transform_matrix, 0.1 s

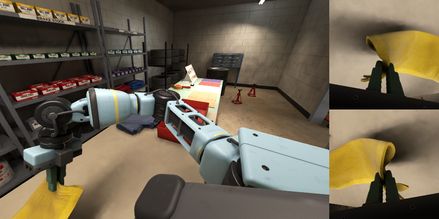R 512 -171 1023, 1 32 -95, 0 -95 -32, 7. L 511 36 1024, 0 -32 -95, -1 -95 32, 10. Base. Head -66 26. Camera 140 -84 1368, 37 -82 -44, -91 -41 0
right matrix: 1.000 -0.001 0.006 0.512 -0.003 -0.949 0.315 -0.171 0.005 -0.315 -0.949 1.023; gripper: 0.007
left matrix: 1.000 -0.007 0.000 0.511 -0.007 -0.947 -0.321 0.036 0.003 0.321 -0.947 1.024; gripper: 0.010
base: 0.000 0.000 0.000
head: -1.149 0.452

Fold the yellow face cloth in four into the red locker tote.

right matrix: 1.000 -0.001 0.005 0.512 -0.002 -0.948 0.317 -0.171 0.005 -0.317 -0.948 1.033; gripper: 0.006
left matrix: 1.000 -0.007 0.001 0.511 -0.007 -0.947 -0.320 0.036 0.003 0.320 -0.948 1.034; gripper: 0.005
